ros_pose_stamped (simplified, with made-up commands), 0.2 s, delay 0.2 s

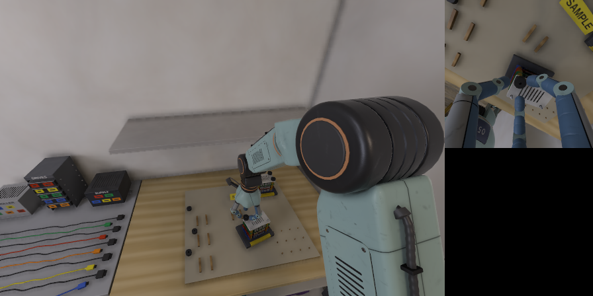R 454 35 137, 1 0 -100, 15 -99 0, 33, tips 0 -24 146, 22 10 146, -21 14 146. Base. Camera 56 195 734, 81 -14 -56, -17 -99 0
pose: {position: {x: 0.4536, y: 0.0352, z: 0.1371}, orientation: {x: 0.997, y: 0.077, z: 0.003, w: 0.001}}
gripper: {position: 0.0330}
thumb: {thumb_x: 0.0000, thumb_y: -0.0244, thumb_z: 0.1462}
index: {index_x: 0.0219, index_y: 0.0100, index_z: 0.1461}
middle: {middle_x: -0.0209, middle_y: 0.0138, middle_z: 0.1464}
base: {forward: 0.0000, left: 0.0000, turn_left: 0.000}

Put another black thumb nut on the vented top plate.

pose: {position: {x: 0.4595, y: 0.0695, z: 0.1436}, orientation: {x: 0.946, y: 0.323, z: 0.004, w: 0.000}}
gripper: {position: 0.0351}
thumb: {thumb_x: 0.0000, thumb_y: -0.0250, thumb_z: 0.1464}
index: {index_x: 0.0224, index_y: 0.0119, index_z: 0.1465}
middle: {middle_x: -0.0219, middle_y: 0.0132, middle_z: 0.1463}
base: {forward: -0.0002, left: 0.0001, turn_left: 0.000}
